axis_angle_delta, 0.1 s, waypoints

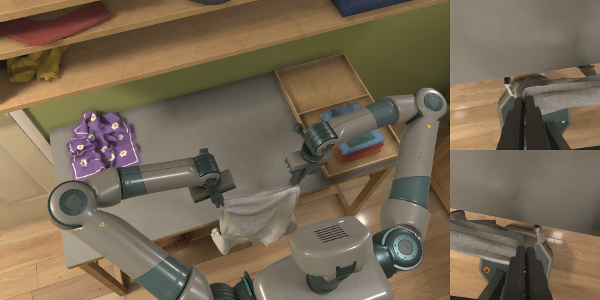R 402 -126 998, -1 14 -99, 2 -99 -14, 3. L 407 137 998, -1 -13 -99, 2 -99 13, 4. Base. Camera -53 260 2191, 47 -15 -87, -31 -95 -1

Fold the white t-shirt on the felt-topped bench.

right position: 7.0 0.0 -4.2; rotation: 0.04 -0.96 -0.26 0.4; gripper: 0.0
left position: 7.1 0.0 -4.1; rotation: 0.49 -0.86 -0.16 0.4; gripper: 0.6
base: 0.0 0.0 0.0
